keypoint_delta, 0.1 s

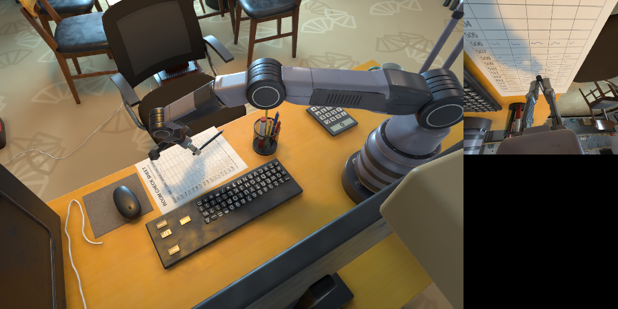R -126 730 559, 29 91 28, -75 3 66, 9. Camera 781, -1 80 59, 100 1 0

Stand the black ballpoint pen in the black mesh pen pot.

R504448513501502487513505474
